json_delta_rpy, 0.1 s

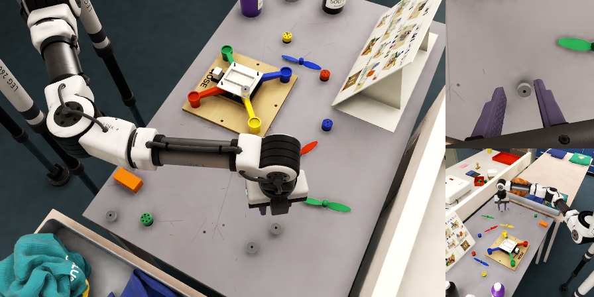R 858 -141 74, 0 0 -100, 81 58 0, 36. Base. Camera 965 -440 896, -29 40 -87, 87 48 -7

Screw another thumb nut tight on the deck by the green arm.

{"arm": {"position": {"x": 3.3, "y": -4.5, "z": -5.9}, "rotation": {"roll": -0.2, "pitch": -0.3, "yaw": 0.3}}}
